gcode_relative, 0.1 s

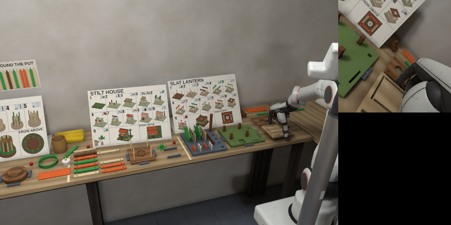R 559 -173 45, 0 -15 -99, 100 0 0, 83, tips 21 -5 177, 21 137 178, 9 62 105, -14 57 94, -30 55 84. Base. Camera -592 793 871, 85 -25 -46, -29 -96 -1

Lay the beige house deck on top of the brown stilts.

G91 G1 X0.1 Y-0.1 Z-0.7 A0.0 B0.0 C0.0 S79.7
M100 (thumb) 0.0 0.9 0.1
M100 (index) 0.0 -1.6 0.0
